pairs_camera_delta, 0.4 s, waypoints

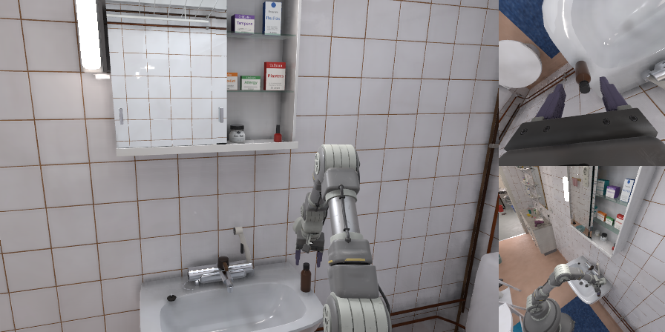R 216 352 1284, 0 89 46, -99 -7 12, 65. Camera 784, 2 -97 -24

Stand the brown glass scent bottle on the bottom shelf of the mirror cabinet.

position x=+0 y=+20 z=-19 rotation rx=+25.6 ry=-4.4 rz=-4.0 grip=+3
